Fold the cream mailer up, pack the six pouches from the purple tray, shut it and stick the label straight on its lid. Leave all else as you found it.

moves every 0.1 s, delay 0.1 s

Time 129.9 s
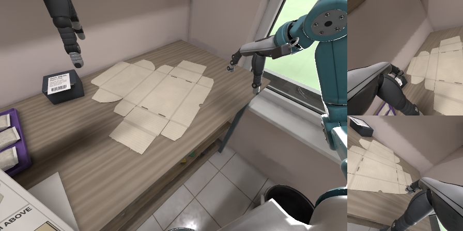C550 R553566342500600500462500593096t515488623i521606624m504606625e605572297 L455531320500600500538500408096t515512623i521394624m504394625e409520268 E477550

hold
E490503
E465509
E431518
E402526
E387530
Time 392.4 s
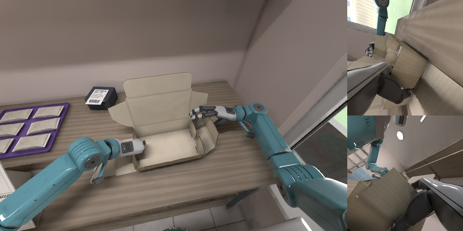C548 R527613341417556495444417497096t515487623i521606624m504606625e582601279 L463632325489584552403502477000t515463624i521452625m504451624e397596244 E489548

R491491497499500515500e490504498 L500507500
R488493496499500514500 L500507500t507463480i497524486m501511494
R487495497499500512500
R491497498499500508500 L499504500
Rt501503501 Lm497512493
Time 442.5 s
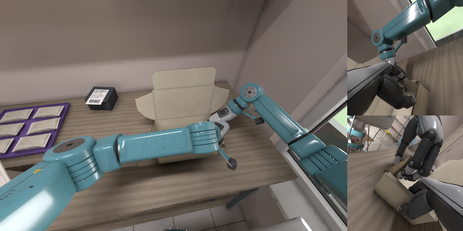C548 R545630341500600500401500485005t515537624i520557625m504557624e596589284 L540615322510599512442516420039t516480625i521425626m504425626e448576284 E489548

L499501495t499516500m500491500
L499500493501499500500t499517499
Lt500504500
L501500499t500498500
L502502500t500495500
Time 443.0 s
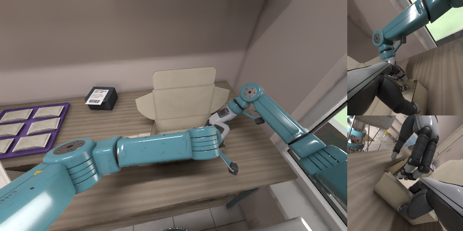C548 R545630341500600500401500485005t515537624i520556625m504556624e596589284 L540615320510599514443517419064t515495624i521416626m504416626e448577284 E489548

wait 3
Rt501509498i500496499
hold
hold
L499503500
L499506500
L499508501
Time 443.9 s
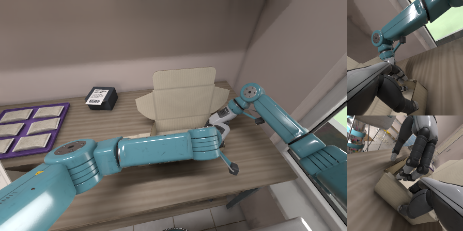C548 R545630341500600500401500485005t515537624i521557625m504557624e596589284 L540616320510599514443517419060t515491624i521416626m504416626e448577283 E489548

L498508502
L496512502
L496514503
L496514503i500499500
hold
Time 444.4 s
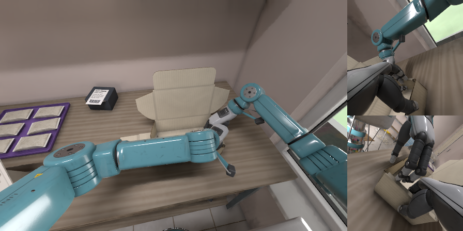C548 R545630341500600500401500485005t515536624i521557625m504557624e596589285 L540618320512598516443520420060t515491624i521416625m504416626e447579283 E489548

hold
hold
L497503501
L497495501497500504500i499498501e501490505
L498491502497506503500e497486508
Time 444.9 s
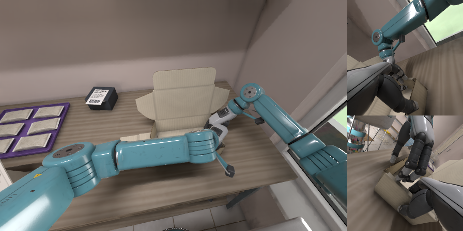C548 R545630341500600500401500485005t515536624i521557625m504557624e596589284 L539618320512598516443520420060t515491624i522415625m504416626e447579283 E489548

L499490501498514501500i499501500
L498493502499518501500i500501500
L498496503500519500500
R500501500 L498499504500519500500
L497500503499519501500
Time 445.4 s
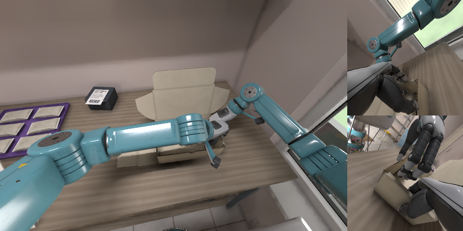C548 R545630341500600500401500485005t515537624i521557625m504557624e596589284 L538614321513599510423516439060t515491624i521415625m504416626e442572286 E489548

L497499503499519501500
L498499504499520500500
L498500504499520500500
L498499503500518500500
L499499502500511499500
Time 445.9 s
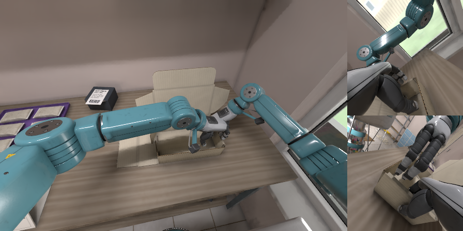C548 R545630341500600500401500485005t515537624i521557625m504557624e596589284 L537614323514599504406515470060t515491624i521415626m504416626e440565289 E489548

hold
hold
hold
Rt501504499i500498499m500498499 L501502499
Rt500499500i500499500m500499500 L502504499
R500503500i500501500m500501500
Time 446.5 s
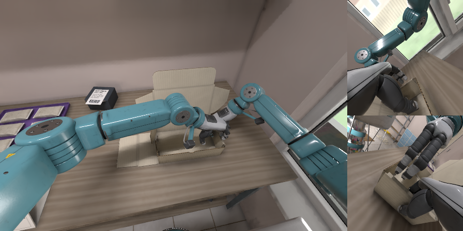C548 R545630341500600500401500485005t515536624i521557625m504557624e596589284 L537614323515599503404516476060t515491624i521415626m504416626e440565289 E489548

R500505500t500499500i500502500m500502500
R500507500t500498500i500503500m500503500
R500506500t500497500i500503500m500503500
Ri500502500
Rm500501500
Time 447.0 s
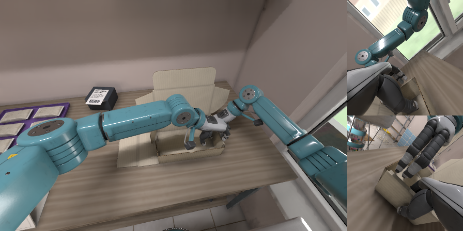C548 R545633341500600500401500485012t514533625i521560625m504560625e596589284 L537615323515599503404516476060t515491624i521415626m504416626e441566289 E489548

Ri500501500m500501500
hold
hold
hold
Ri500499499m500499499 L501502503500506501500
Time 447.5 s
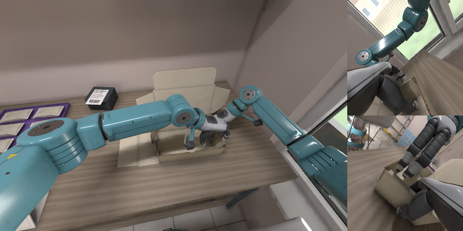C548 R545633341500600500401500485015t514532625i521562625m504562625e596589284 L537614323515599503404516476060t515491624i521415626m504416626e441566289 E489548

L502504505500511501500
Rt500501500 L502505503500508500500
Ri499499500m500499500 L500505501500503499500
R500500500 L499506500
L498507501e499500500
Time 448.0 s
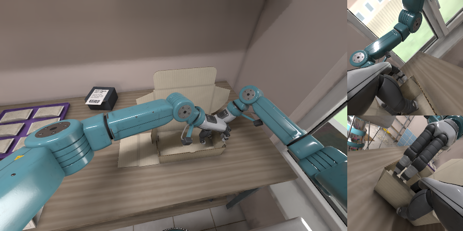C548 R545633341500600500401500485015t514531625i521562625m504562624e596589284 L538616324515599502402515486060t515491624i521415626m504416626e444567289 E489548

Rt501502499i500499500m500499500 L497508500
L496510500
L496510500500500502500i500501500
hold
Li500503500
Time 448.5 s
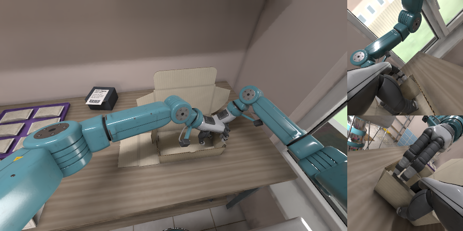C548 R545633341500600500401500485014t515532624i520561625m504561624e596589284 L537618324517598503402518487061t515491624i521413625m504415625e443567289 E489548

Li500504500
Ri501500500 Li500505500
hold
Rt501501500i501499501m500499501 Li500506501
R500501501t501507498i500497499m500499500 L499509501
Rt503522492i499487495m500494497 L500510501i500507501
Rt504534484i499480490m501490495
Rt504532485 Li500507500m500498500
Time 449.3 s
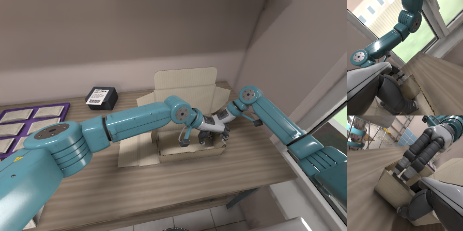C548 R545633341500600500401500485010t515534624i521559624m504560624e596589284 L538618324518598502403518487060t515491624i521414625m504417625e443568289 E489548

Rt504528487i499483493 L498511500
Rt504527487i498484493 Lm500496500
Rt503524489i498486494 Li500507500
R500500500t503520491i499489495m500494498 Lm499495501
Rt502516494i500491497m500496499 Lm499495501
Rt502513495i500493498m500497499 Lm499494501
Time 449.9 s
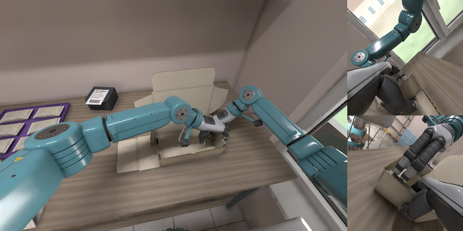C548 R545633341500600500401500485004t515538623i521557624m505558624e596590284 L538618324518598503403519487059t515491624i521415625m504418625e443568289 E489548

Rt502509497i500496499m500498499
Rt501507498i500497499 Li500507500m500493501
Rt501505498i500498499m500499499
Rt501504498i500499499 Li500508501m500493502
Rt501504499i500499500 Lm500492502
Li499509501
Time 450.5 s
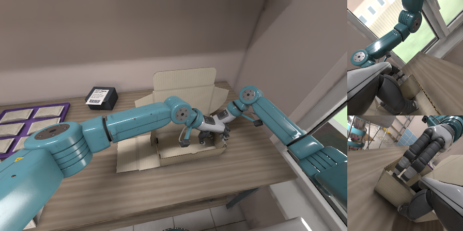C548 R545633341500600500401500485006t515536623i521557624m505559624e596589284 L538618324518598503403519486061t515491624i521414625m504416625e443568289 E489548

Li499510500
Li499511500
Rt501504499
Ri500499500 Li500512499
hold
Li500512499
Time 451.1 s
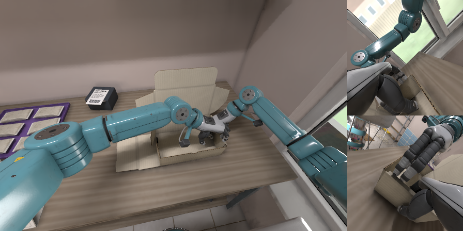C548 R545633341500600500401500485007t515536624i521557625m505558624e596589284 L538618324518598503403519486061t515491624i521413626m504416625e443568289 E489548

Li499512499m500491501
hold
hold
R501501501 Li499512499m500490501
R501501502 Lm500489501
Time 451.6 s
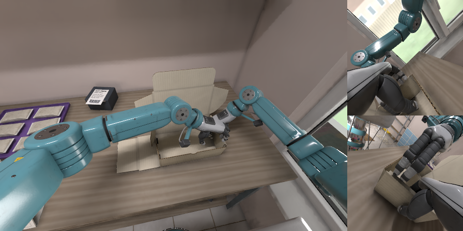C548 R545633341500600500401500485007t515536624i521558625m505559624e596589284 L538618324518598503403519486060t515491624i521415625m504418625e443568289 E489548

Li500513500
Lm500488501
hold
hold
L497512501m500489502
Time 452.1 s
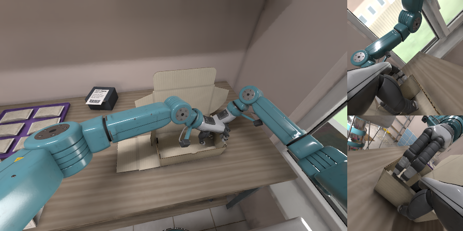C548 R545633341500600500401500485007t515537623i521558625m505559624e596589284 L538618324518598503403519486061t515491624i521414625m504416625e443568289 E489548

L497513501i499515499
L497515501m500489502
L496516501
L496516501i499516499m500488502
hold
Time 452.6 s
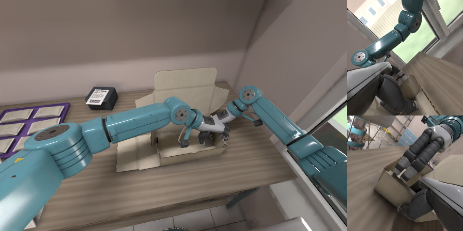C548 R545633342500600500401500485007t515537623i521558625m505559624e596589284 L538618325519598503403520486061t515491624i521414625m504416625e443568289 E489548

Li499517499
hold
hold
Li499518499
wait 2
Rt501503499 Li499519498
hold
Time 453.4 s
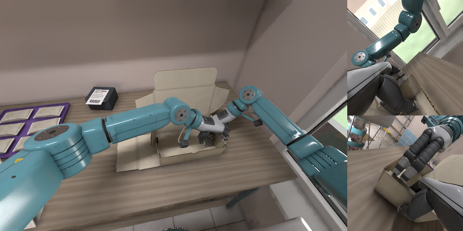C548 R545633342500600500401500485007t515536623i521558625m505559624e596589284 L538618325520598503403520487061t515491624i521414625m504416625e442569289 E489548

Li499520498
hold
Rt501502500i500499500m500499500 Lm499487502
Rt500501500 Li499520498
Rt500499500i500501500m500501500
Rt500499500 Lm500486502
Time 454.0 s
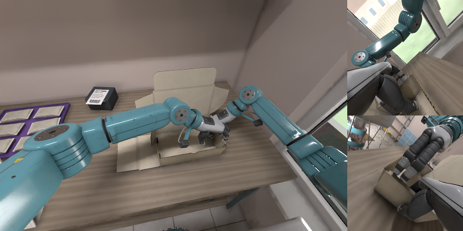C548 R545633342500600500401500485007t515536624i521558625m505559624e596589284 L538618325520598503403520486060t515491624i521414625m504416625e442569289 E489548

Rt500498500i500502500m500502500 Li499521498
Rt500497500i500503500m500503500
Rt500497500i500504500m500503500
Rt500496500i500504500 Lm500485502
Ri500503500m500502501 Li499521498
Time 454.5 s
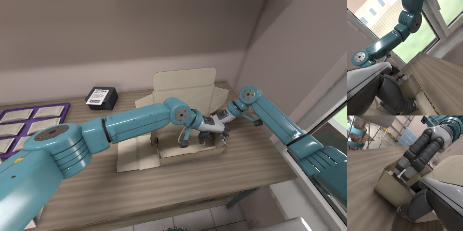C548 R545633342500600500401500485014t515533624i521561625m505562624e596589284 L538618325520598503403520486060t515491624i521415625m504417625e442569289 E489548

Rt500497500i500502500m500502501
Li499522498m500484502
Ri500501500
hold
hold
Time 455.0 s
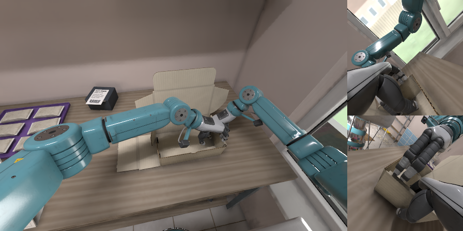C548 R545633342500600500401500485020t515529624i521565625m505565625e596589284 L538618325520598503403520486060t515491624i521415626m504417625e442569289 E489548

Li499522497m500483501
hold
hold
Li499523497
hold
Lm501482501
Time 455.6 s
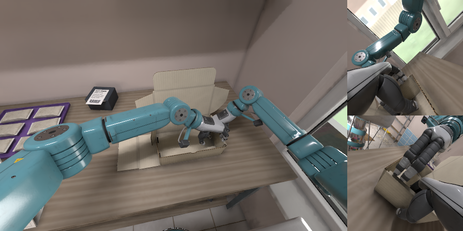C548 R545633342500600500401500485021t515529624i521565625m505565625e596589284 L538618325520598503403520486060t515491624i521415625m504417625e442569289 E489548

hold
Li500523497
L497514501
L498511501m500481501
L499509500
L501505499i499508499
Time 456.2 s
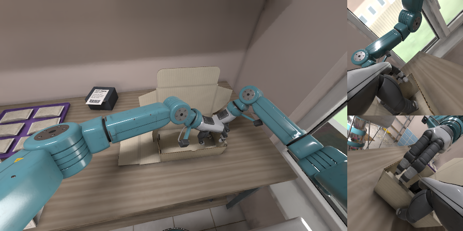C548 R545633341500600500401500485022t515528624i521565625m505565625e596589284 L537619325518598503403518486057t515491624i521431624m505405627e443568288 E489548

Rt501501500 L503496499i500485502m500498500
L502495499i500481502m500502500
L501497500i500486501m500505500
Li500493500m500511499
Rm499501500 Lm500512499
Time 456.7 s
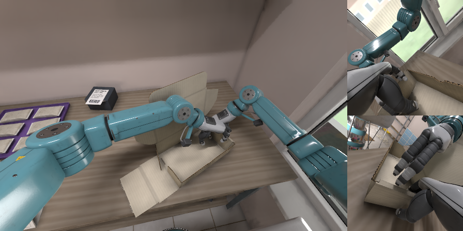C548 R545633341500600500401500485022t515528624i521565625m505565625e596589284 L538618324515599502402515486065t515491624i521417625m504403627e444567289 E489548

Lm500510499
hold
hold
L501498500
Rm500499500 L501495500
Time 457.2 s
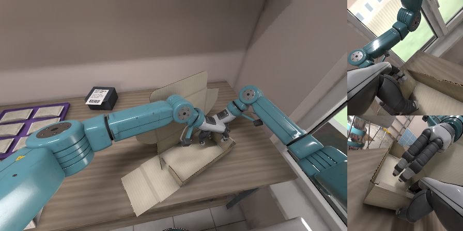C548 R545633341500600500401500485022t515528624i521565625m504566625e596589284 L538618324515599502402515486060t515491624i521416625m504415625e444567289 E489548

L501494500
L500495500
Rm500499500 L500495499
L500495500
L500497500
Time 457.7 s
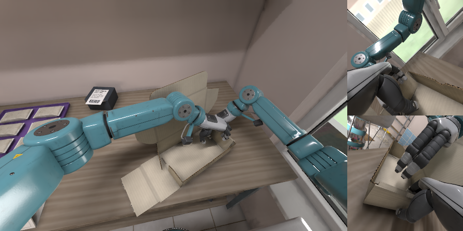C548 R545633341500600500401500485022t515528624i521565625m504566625e596589284 L538615324515599502402515486060t515491624i521416625m504415625e444566289 E489548

hold
L500500500
Rm501498500
L500498500
L499486500
Rm500499500 L495475500500499500500
L480478499500494500500
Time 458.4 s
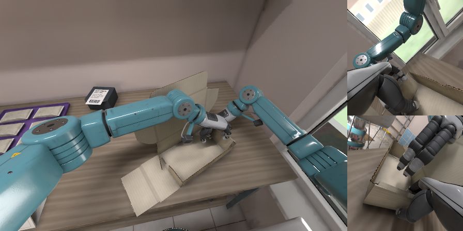C548 R545633341500600500401500485022t515528624i521565625m505565625e596589284 L538612324515599502402515486060t515491624i521416625m504415625e443564290 E489548

L464486497500490500500e458489500
L455492496500487499500e451492496
L453495497499487499500e451495491
L453498496499487500500
L456498497499487500500
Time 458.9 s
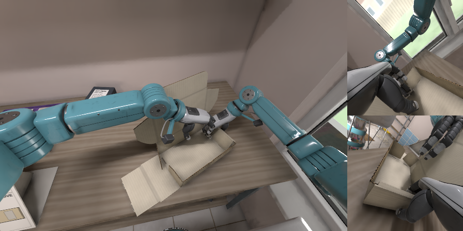C548 R545634341500600500401500485022t515528624i521565625m505565626e596589284 L520605323515599505406516469060t515491624i521416625m504415625e422559289 E489548

Rt500500501 L473499498500492500500
Rm499499500 L491500499
hold
Rt500501500
hold
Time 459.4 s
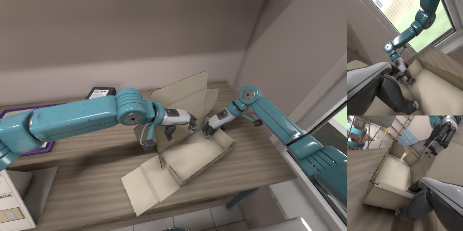C548 R545634341500600500401500485022t515528625i521565625m504565626e595589284 L507604322515599507411516458060t515491624i521416625m504415625e411559285 E489548

Rt500503499i500498500
Ri500496500
Ri500496500
Rt500501500i500496500
Ri500495500
hold
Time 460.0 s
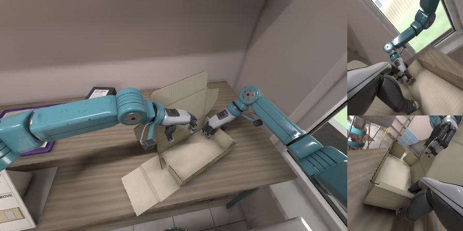C548 R545634341500600500401500485019t515529625i521561625m504565626e596589284 L508604322515599507411516458060t515491624i521416625m504415625e411559285 E489548

R500500500500501500500i500495500
R500500498500506500500i500495500
R499499497500511500500i500495500
R499499496500514500500t501504499i500499499m501498499
R499499497500514500500t501511497i499497498m501496498
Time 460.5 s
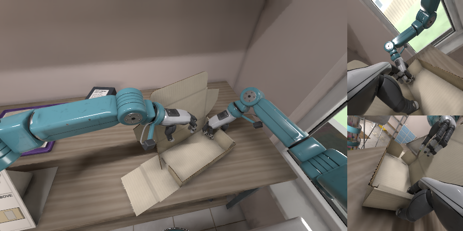C548 R545633341500600500400500494016t515528625i521554626m504565626e597590282 L508604322515599507411516458060t515491624i521416625m504415625e411559285 E489548

R500499498500508500500t502517495i499493497m500494498
R500500499t502519494i499490496m500493498
Rt502516495
Ri499490495m500493497
Rt502515495i499489495m500494498
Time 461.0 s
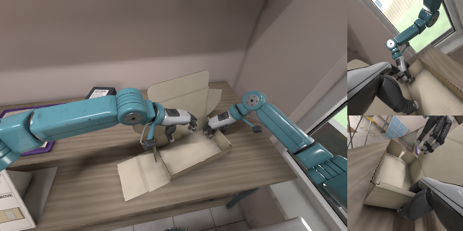C548 R545633340500600500400500506008t515534624i521553625m504562625e599591278 L508604322515599507411516458060t515491624i521416625m504415625e411559285 E489548

Rm500495498
Rt502516495
hold
hold
R500499500500501500500
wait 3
Rt504525490i499483492m501492497
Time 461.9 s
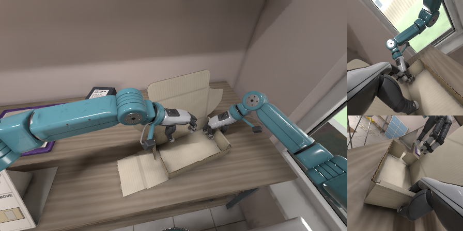C548 R545633340500600500400500507007t515534624i521552624m504561625e599591278 L508604322515599507411516458060t515491624i521416625m504415625e411559285 E489548

Rt505534483i499477488m501489495
Rt505534483i498477487
Rt505535483i498476487m500488495
Ri498476487
hold
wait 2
